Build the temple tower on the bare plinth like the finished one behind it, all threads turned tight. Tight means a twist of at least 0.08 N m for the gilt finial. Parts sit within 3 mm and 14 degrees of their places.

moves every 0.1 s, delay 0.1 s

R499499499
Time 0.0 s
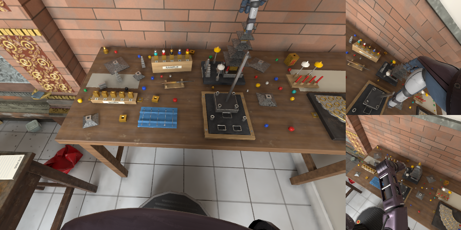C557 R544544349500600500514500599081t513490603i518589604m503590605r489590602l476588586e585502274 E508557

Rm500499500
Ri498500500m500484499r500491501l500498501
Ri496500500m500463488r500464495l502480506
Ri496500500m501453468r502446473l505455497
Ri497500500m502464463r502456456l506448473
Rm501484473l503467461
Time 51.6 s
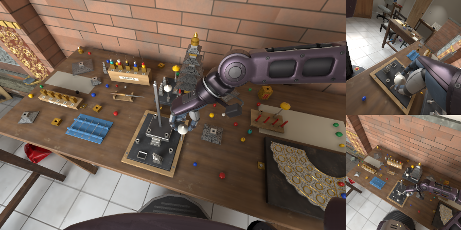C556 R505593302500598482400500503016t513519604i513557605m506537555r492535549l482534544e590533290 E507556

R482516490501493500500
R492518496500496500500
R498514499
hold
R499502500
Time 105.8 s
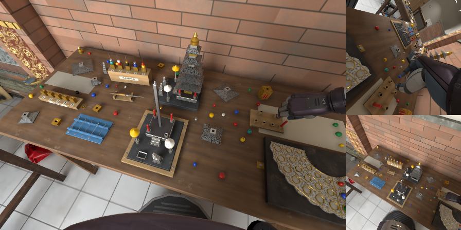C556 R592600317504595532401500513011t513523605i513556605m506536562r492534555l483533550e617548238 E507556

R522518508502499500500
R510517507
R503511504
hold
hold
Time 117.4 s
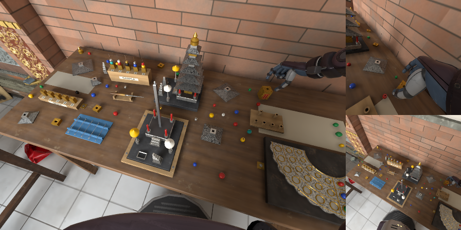C556 R597603358467594499487496599032t512509604i513570605m506537562r491533556l482533550e606550272 E507556

R520514512497514506500
R508515507498510505500
R500514504498506503500
R497509500
hold
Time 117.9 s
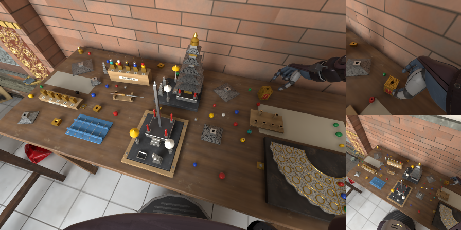C556 R604609363458591502505501600032t512509604i513570605m506537562r491533556l482533550e603555277 E507556

hold
R499499499
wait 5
R498498498
hold
hold
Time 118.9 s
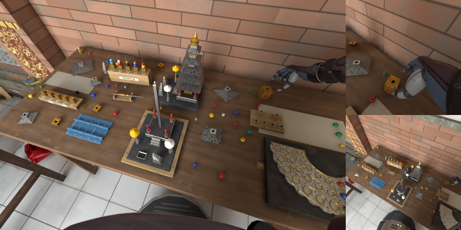C556 R604610363458591502505500600032t512509604i513570605m506537562r491533556l482533550e603555277 E507556

hold
R496505500
R494511500
R491516500501500500500
R490517499
R491515499
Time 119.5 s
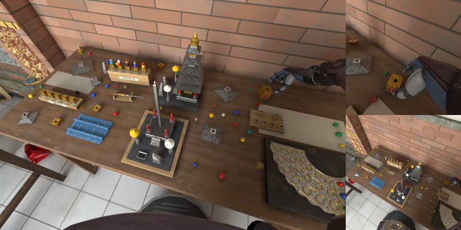C556 R602613363458591502505500600032t512509604i513570605m506537562r491533556l482533550e603557277 E507556

R494511499
R496506500
hold
hold
hold
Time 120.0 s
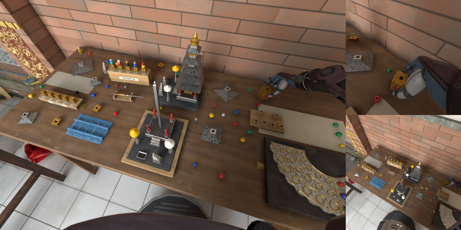C556 R599619363458591503505500600032t512509604i513570605m506537562r491533556l482533550e602560277 E507556

Rt500506500i500495500
hold
Rt500506500i500495500
Rt500504500i500495500
Rt500504500i500495500
Ri500495500
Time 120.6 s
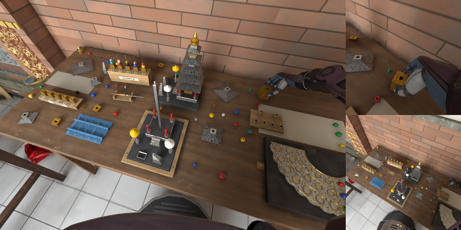C556 R599619363458591503505500600022t513516604i513563605m506537562r491533556l482533550e602560277 E507556

Rt500504500i500495500
Rt500502500i500497500
Rt501507499i501493499m500500498r500501498l501500499
Rt501512498i502489497m500500497r500500497l501500498
R499495499i501488497
R499488498t501514497i501487497m500500497r500500498l501500498
R501478495500501501500r500500498l501500498e507485493
R505471489501502502500m500500497r500500498e512480484
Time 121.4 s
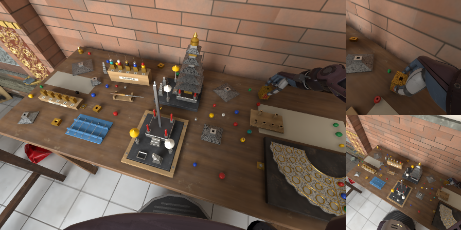C556 R599617363458591502505500600018t513517605i513559605m506537559r491533553l482533547e603559277 E507556

R512466479502502503500t501513497r500500498l500500498
R518465467502503504500
R523466458501504504500m500500497r500500498l500500498
R524467454501505504500
R524468453501505503500
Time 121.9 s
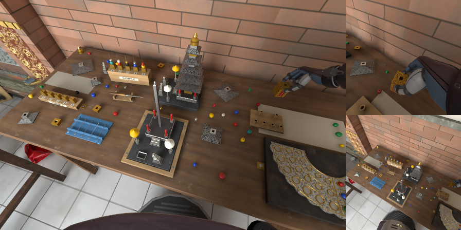C556 R608600349453588507511498599018t513518604i512560605m506537555r492533550l482533544e614549256 E507556

R523469453501505503500m500501499r500501498l500501499
R523470453500505502500
R522469453500506501500
R521469453500506500500
R520467453500507500500
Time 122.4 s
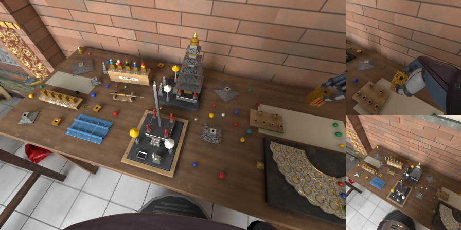C556 R619585327452586514521497598018t513518604i512560605m506538553r492534548l482534543e617549232 E507556

R520467453499507500500
R520467453499507500500e494511465
R519466453499507500500
R518466454498507500500
R518465455498508499500
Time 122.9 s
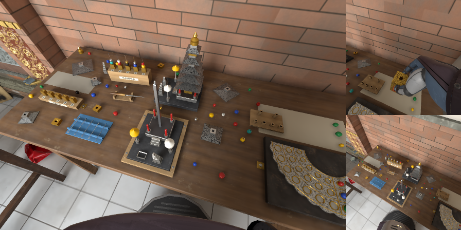C556 R629569303454587519533497594018t513518604i512560605m506538553r492534548l482534543e615553214 E507556

R518464455497508499500e495493479
R518463455497509498500
R518464456497509498500
R517464458497510498500e487463472
R516464460497511498500e485457473
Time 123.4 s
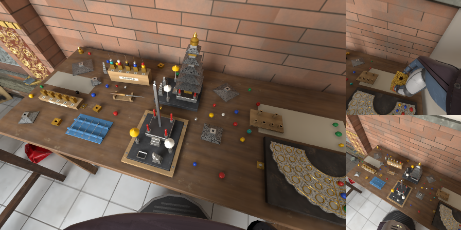C556 R638554283459588522546499589018t513518604i512560605m506538553r492534548l482534543e612549206 E507556

R512469468498510497500e485466478
R507479479499509497500e489480485
R503490490500506498500e493489491
R501496497500503499500
R500499501
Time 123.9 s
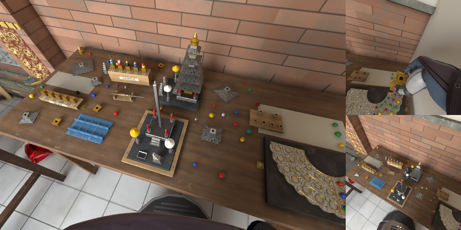C556 R644541269466591526560500580018t513518604i512560605m506538553r492534548l482534543e606535196 E507556

hold
hold
Rt500512498m500500499r500501499l500501499
hold
hold
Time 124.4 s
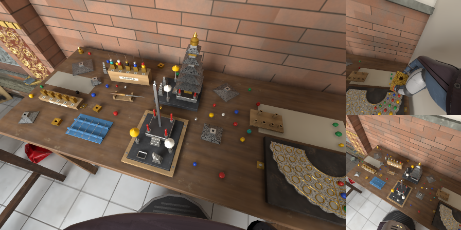C556 R644541269466591526560499580018t512518604i512560605m506538553r492535547l482535543e606534195 E507556

hold
hold
R499500502
hold
R499500502
hold
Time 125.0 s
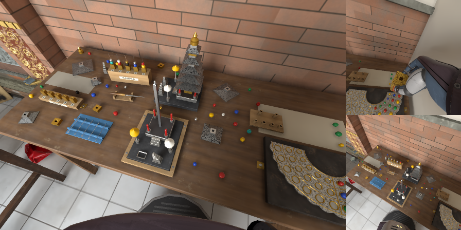C556 R644541269466591526560499580018t512518605i512559605m506538552r492535547l482535542e606534195 E507556

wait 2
B500504502
B501512505
B502521508
R495498502 B503530511
B503537515
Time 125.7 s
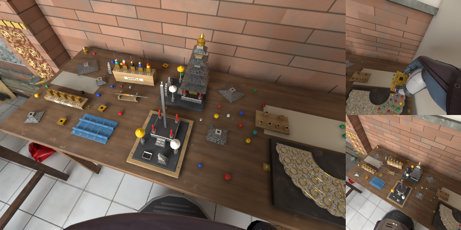C556 R644541269466590526560499580018t512518605i512559605m506538552r492535547l482535542e606534195 E506556

B503544518
B503552520
B504558523
B504563525
Rt502513497r500501500 B504567527
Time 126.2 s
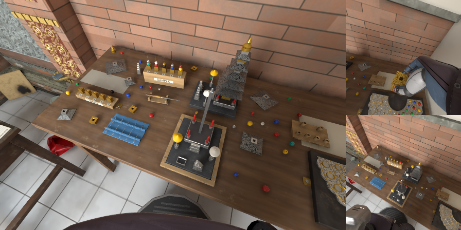C556 R644541269466591526560499580018t512518605i512559605m506538552r492535547l482535542e608534194 E506556

B504572528
B505573529
B505574529
B505575530
B504573529
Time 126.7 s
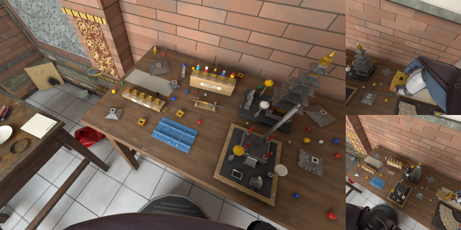C556 R644541269466591526560499580018t512518605i512559605m506538552r492536547l482535542e606534195 E507556

B504572529
B504568527
B504565526
B504561524
B504554521
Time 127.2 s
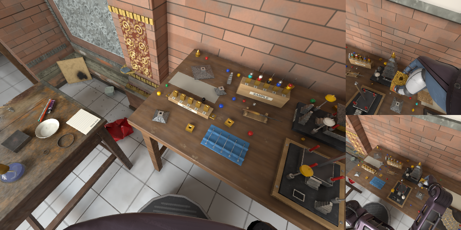C556 R644541269466591526560499580018t512518605i512559605m506538552r492536547l482535542e609534194 E507556

B503548519
B503540516
B502532513
B502524509
B501515506
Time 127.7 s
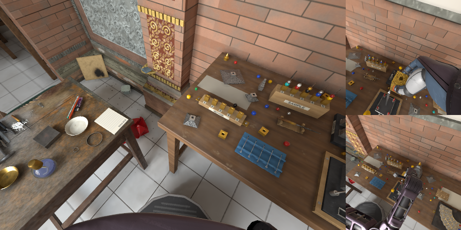C556 R645541269467591526560499580018t512518605i512559605m506538552r492536547l482535542e608534195 E507556

B501507503
hold
hold
hold
hold
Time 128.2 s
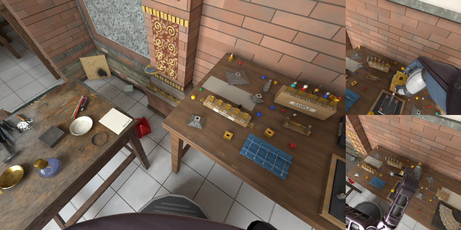C556 R644542269466590526560500580018t512518605i512559605m506538552r492536547l482535542e606534196 E507556

hold
E486496
E460488
E425477
E392466
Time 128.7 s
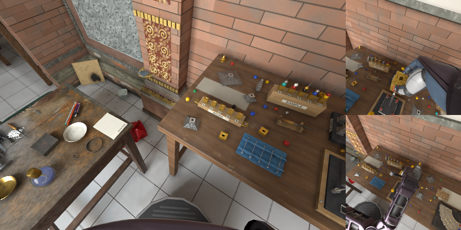C555 R641542280464591523553499585018t513518605i512559605m506538552r492536547l482535542e609535204 E502554

E367458
E353454
E353454
E365459
E391467
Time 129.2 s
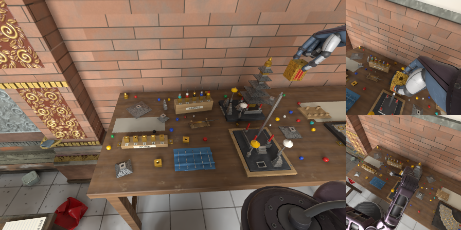C541 R568546361458591492480499598018t513518605i512559605m506538552r492536547l482535542e598539283 E458541

E427478
hold
hold
hold
hold
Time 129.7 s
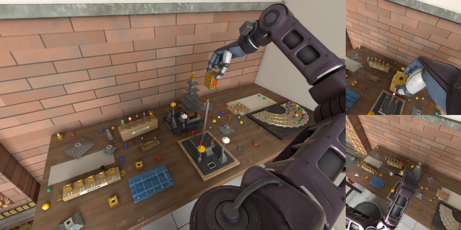C537 R533548373462591482457499590018t513518605i512559605m506538552r492536547l482535542e581541305 E444536

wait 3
R498504499501501500500
R497509498e504499493
R497518497t500513497e506496489
R497523497499500499500e505496490
R498523498499499499500e503497494
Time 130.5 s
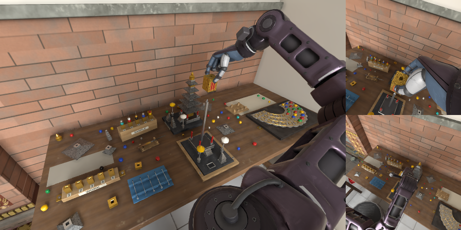C537 R532552373461591483457499590018t512518605i512560605m506538552r492536547l482535542e583540303 E444536

R498518499e502498496
R499510500e501499498
hold
hold
hold
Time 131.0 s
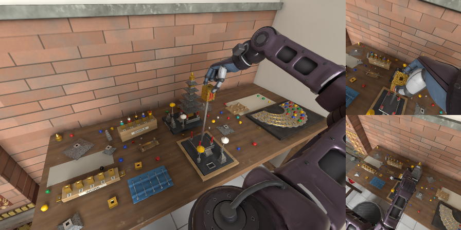C537 R532560373462591482456500590018t512518604i512560605m506538552r492536547l482535542e584539301 E444536

hold
R499501500499502500500
R499502501499503501500
hold
R499501500
R499505499
R499510499
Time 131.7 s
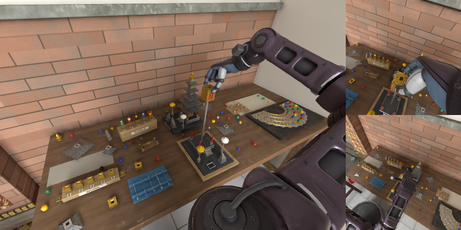C537 R532560373461590482459500591018t512518604i512560605m506538552r492536547l482535542e584540300 E444536

R498514499
R498518500
R499526499
R499535499
R499540499t503513497
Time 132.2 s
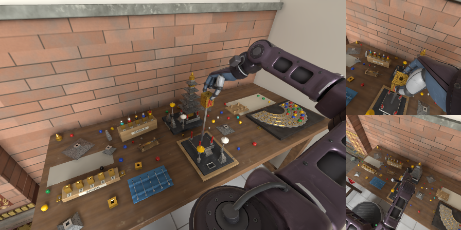C537 R532569373461590482459500591018t511518604i512560605m506538552r492536547l482535542e585542299 E444536

R499542499
R499543499
R499544499
R498543499
R498543499
